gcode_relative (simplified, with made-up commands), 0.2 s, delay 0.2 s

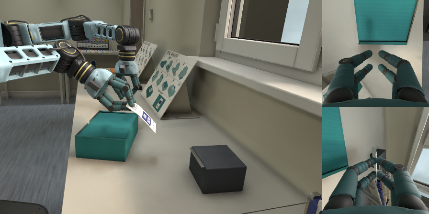R 624 -79 175, 82 8 -56, 56 5 83, 0, tips 18 -4 131, 19 8 131, -19 9 130, -19 -3 131. L 567 149 136, 0 0 -100, -100 -1 0, 12, tips 18 14 131, 19 -14 131, -19 -14 131, -19 14 131. Base. Camera 760 -758 397, -6 95 -31, 100 8 6

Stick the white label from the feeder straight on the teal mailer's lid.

T1 G91 G1 X-24.9 Y24.8 Z-4.9 A-0.1 B0.2 C-0.6 S0.1
T2 G91 G1 X-0.2 Y0.4 Z0.1
